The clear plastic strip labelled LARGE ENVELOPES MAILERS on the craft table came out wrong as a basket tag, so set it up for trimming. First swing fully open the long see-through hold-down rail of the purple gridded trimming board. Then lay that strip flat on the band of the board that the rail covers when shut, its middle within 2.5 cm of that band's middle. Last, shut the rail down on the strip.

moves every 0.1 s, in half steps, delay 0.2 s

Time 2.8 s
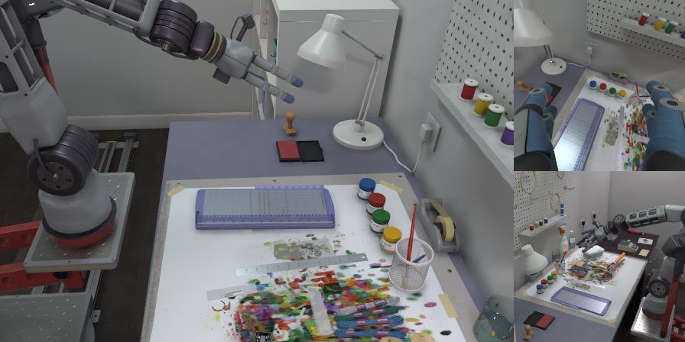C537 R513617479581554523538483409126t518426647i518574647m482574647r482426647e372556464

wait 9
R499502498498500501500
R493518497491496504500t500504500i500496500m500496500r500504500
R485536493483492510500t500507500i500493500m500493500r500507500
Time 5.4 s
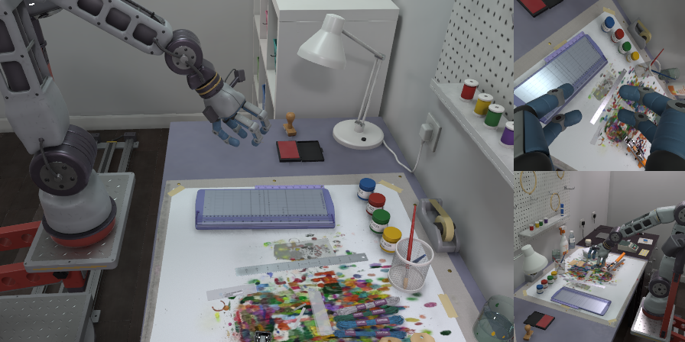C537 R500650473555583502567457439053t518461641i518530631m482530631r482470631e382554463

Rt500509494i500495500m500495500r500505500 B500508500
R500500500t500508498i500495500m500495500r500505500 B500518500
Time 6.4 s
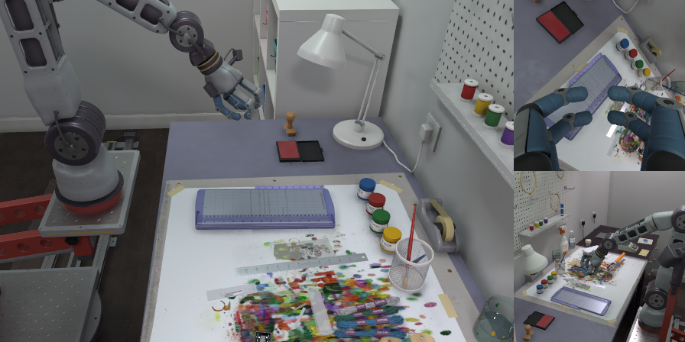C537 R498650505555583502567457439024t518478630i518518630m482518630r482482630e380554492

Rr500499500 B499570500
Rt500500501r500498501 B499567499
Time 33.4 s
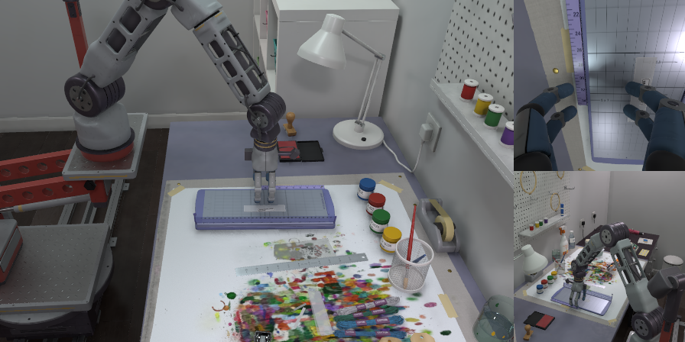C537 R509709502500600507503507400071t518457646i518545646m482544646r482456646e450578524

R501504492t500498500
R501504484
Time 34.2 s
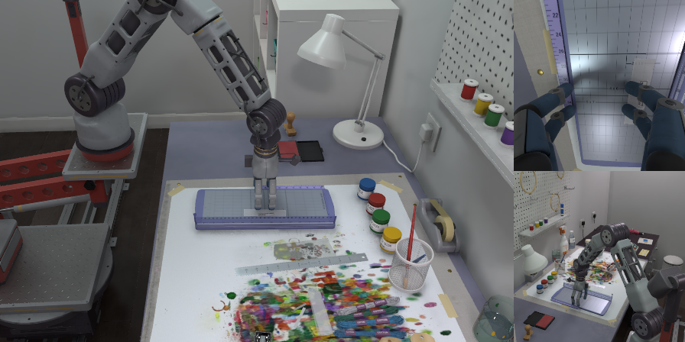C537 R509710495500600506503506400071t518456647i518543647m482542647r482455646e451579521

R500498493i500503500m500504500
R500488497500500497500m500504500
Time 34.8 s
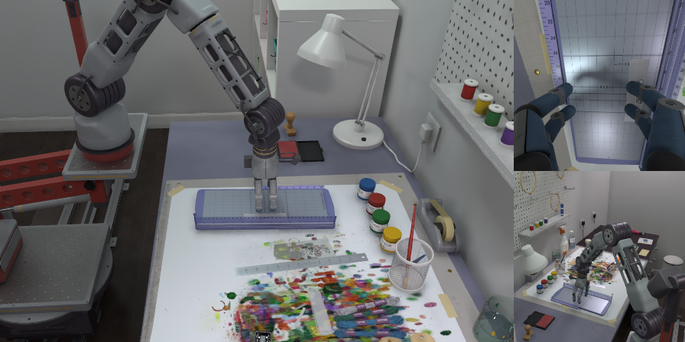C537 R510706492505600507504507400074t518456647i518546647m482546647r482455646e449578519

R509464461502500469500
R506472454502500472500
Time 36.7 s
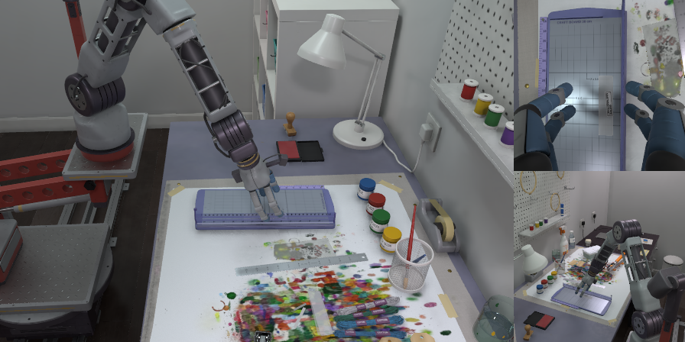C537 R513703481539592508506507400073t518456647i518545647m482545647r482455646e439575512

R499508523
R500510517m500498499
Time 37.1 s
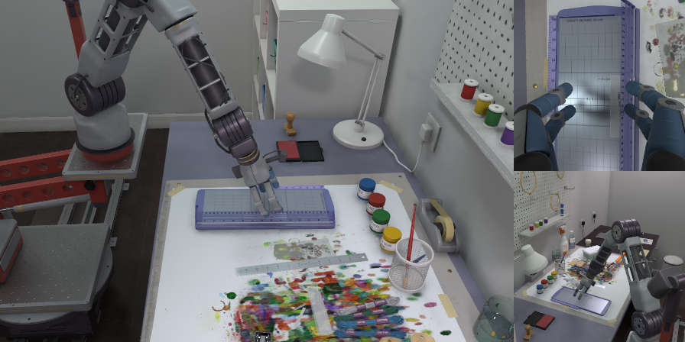C537 R513704486538592508506506400073t518456647i518545647m482545647r482455646e440574515

R501508504
Rm500501501
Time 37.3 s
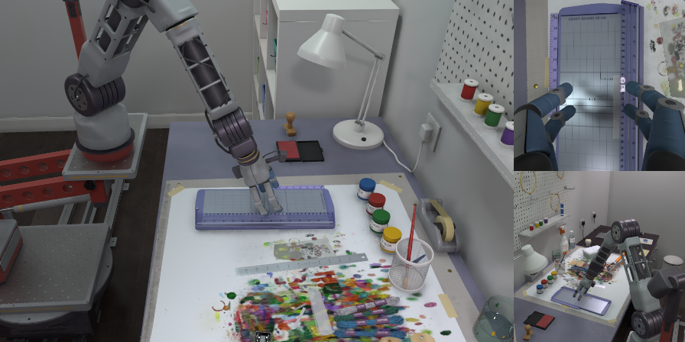C537 R513705487538592508506507400073t518456647i518545647m482544646r482455646e440574515

R500504500
R500504500
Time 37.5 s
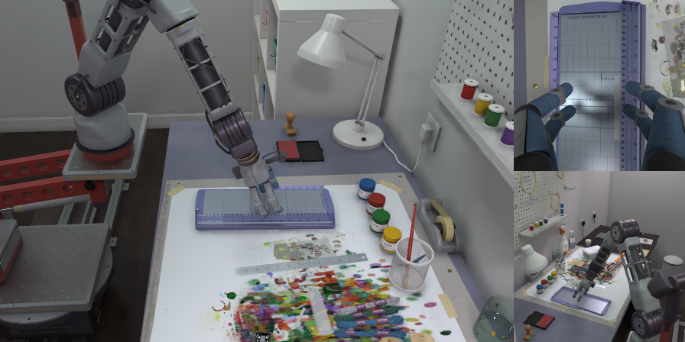C537 R513706487538592508506506400073t518456647i518545647m482543646r482455646e441574515

R500506500m500501500
hold
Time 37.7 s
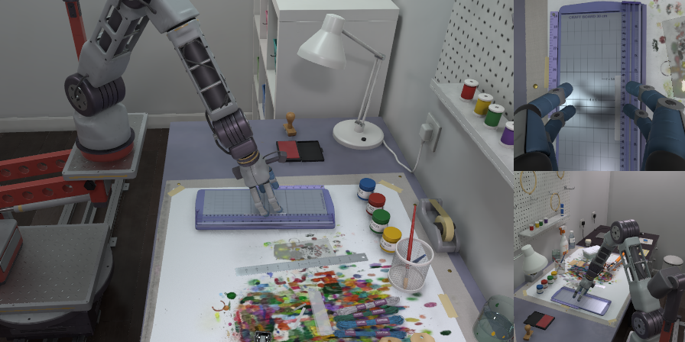C537 R513706487538592508506507400073t518456647i518545647m482543647r482455646e441575515

R500506500
Rm500502500
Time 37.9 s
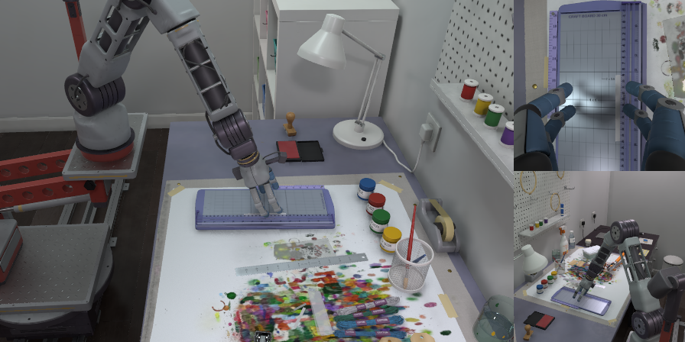C537 R513707487539592508506506400073t518456647i518545647m482543647r482455646e441575515

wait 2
R500494500t500497500i500503500m500507501r500497501
R498478501t500493500i500507500m500512500r500493500
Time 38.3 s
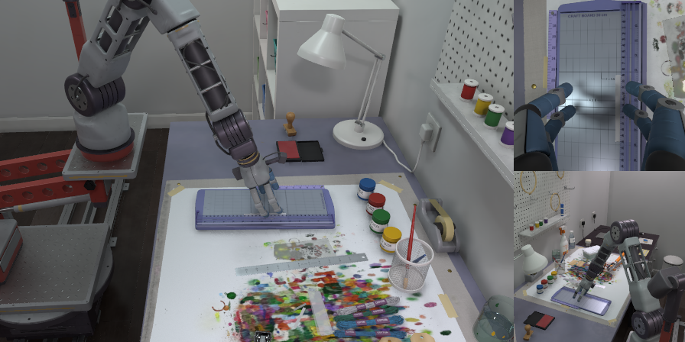C537 R513707487539592508506506400073t518456647i518545647m482543646r482455646e441575515

R496448501500500500500t500490500i500510500m500516500r500491500
R491424504498500501500t500489500i500511500m500512499r500489500
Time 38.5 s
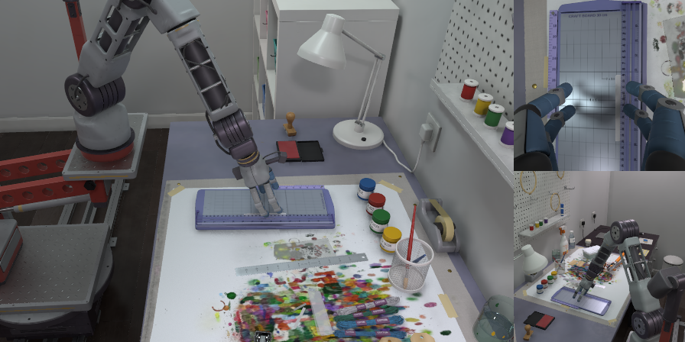C537 R513705487538592508506506400078t518453647i518547647m482548647r482453647e440574516

R480414510494502502500t500489500i500511500m500509500r500488500
R466418518490502503500t500489500i500512500m500508500r500488500
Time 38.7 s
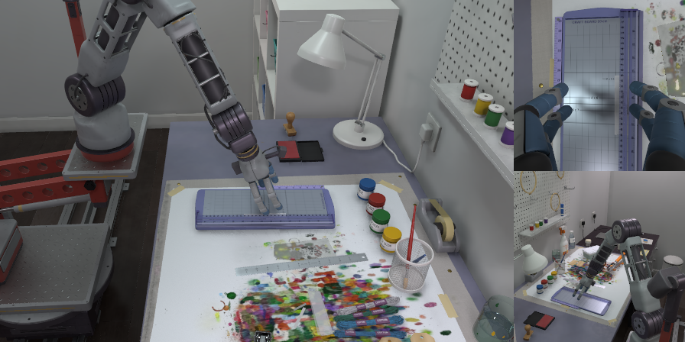C537 R512700487538592508506506400088t518448647i518552647m482556647r482448646e439573517

R456424525485504503500t500489500i500512500m500509500r500488500
R448428528482504503500t500491500i500512499m500510500r500489500
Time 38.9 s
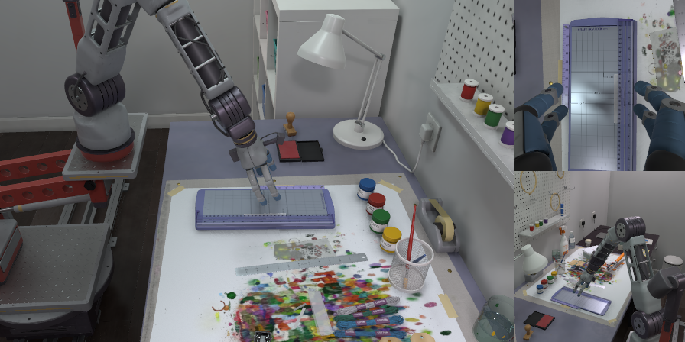C537 R510691488538592505505504400102t518441647i518559647m482561647r482441647e433568521

R445432530481504504500t500493501i500509500m500509500r500491500
R445434530482502506500t500496500
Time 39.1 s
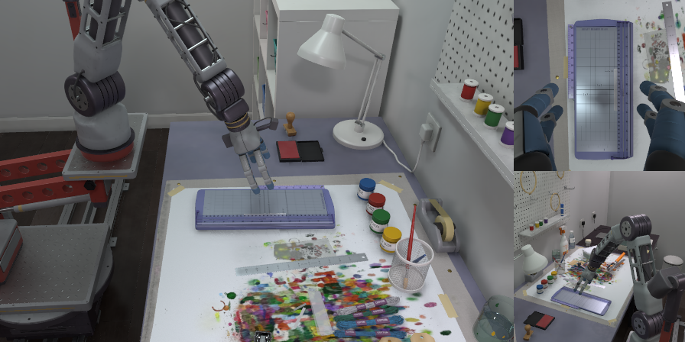C537 R505684491537593500504498400117t518433647i518567647m482567647r482433647e426563527

R451444528484502505500t500496500i500502500
R458452523488502504500
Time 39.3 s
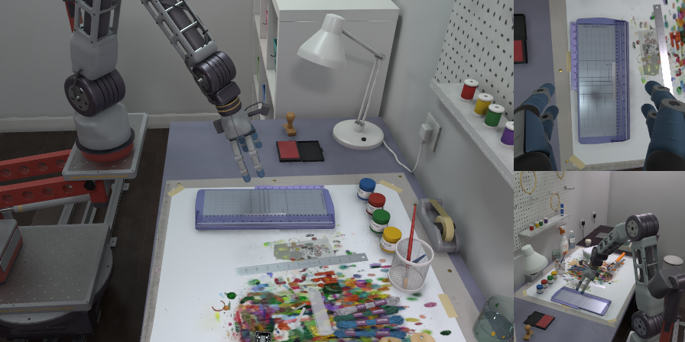C537 R499677494536593493502491400126t518429647i518573647m482573646r482427647e417559534

R469464515490502503500
R480476510492502503500
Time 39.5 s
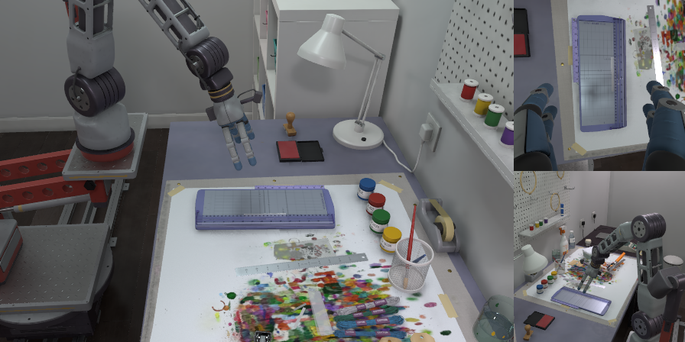C537 R495672497535593487502486401126t518427647i518574647m482574646r482426647e409556539

R489488505
hold
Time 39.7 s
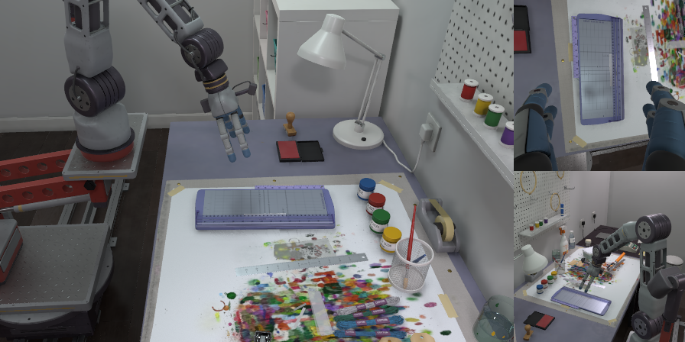C537 R491668498534593484501482402126t518426647i518574647m482574647r482426647e402555544

R500500500
hold
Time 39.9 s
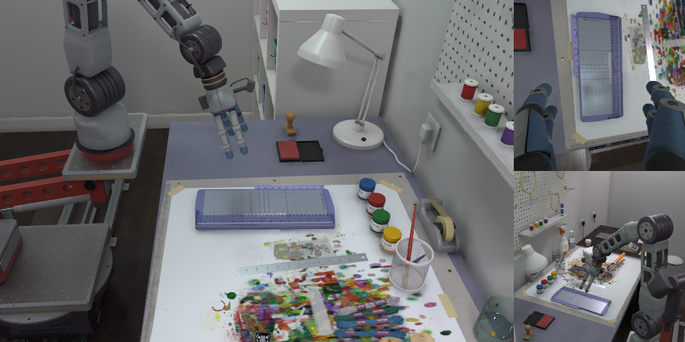C537 R491667498533593483501482402126t518426647i518574647m482574647r482426647e402555544

hold
hold
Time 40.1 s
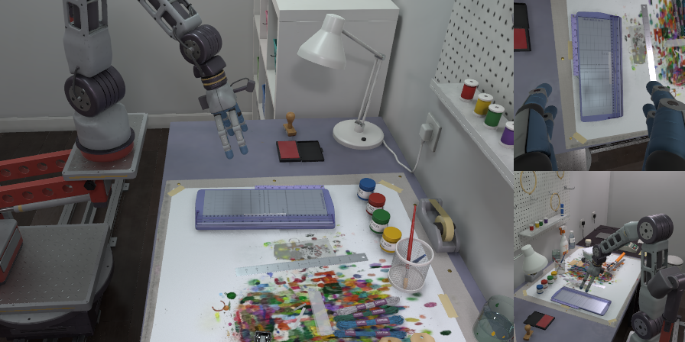C537 R491667498533593483501482402126t518426647i518574647m482574647r482426647e402555544

hold
hold
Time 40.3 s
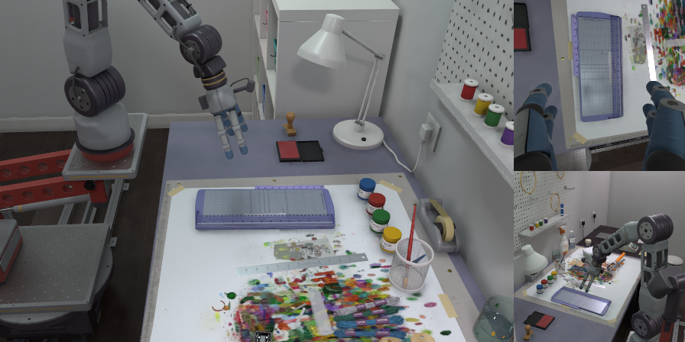C537 R491667498533593483501482402126t518426647i518574647m482574647r482426647e402555544

hold
hold
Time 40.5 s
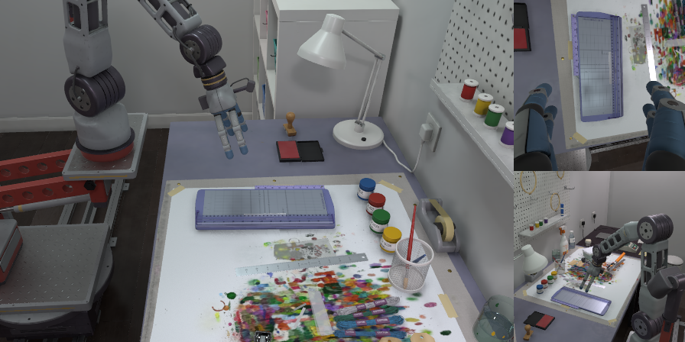C537 R491667498533593483501482402126t518426647i518574647m482574647r482426647e402555544

hold
hold
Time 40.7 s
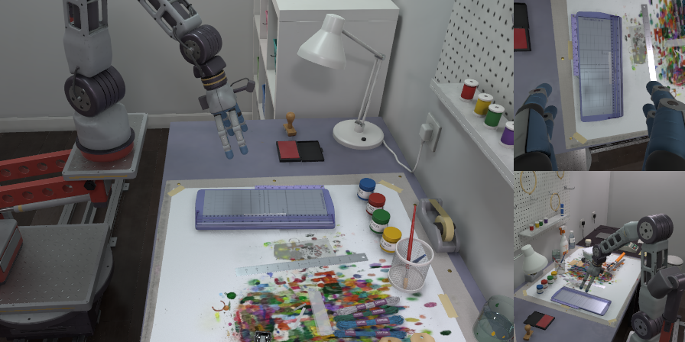C537 R491667498533593483501482402126t518426647i518574647m482574647r482426647e402555544

done
